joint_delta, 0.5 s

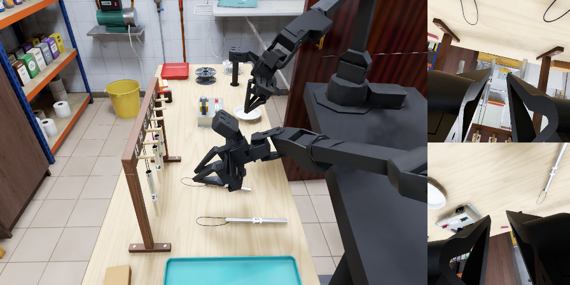R joints 47 11 100 -23 53 59, 415 -178 151, 43 1 -90, 0 100 1, 24. L joints 57 42 75 -72 52 102, 515 47 102, 87 4 -50, -4 100 1, 24. Camera 420 500 545, 10 -79 -61, -99 -12 -1

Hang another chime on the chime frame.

R500500500500500500499 L491433546780499306506
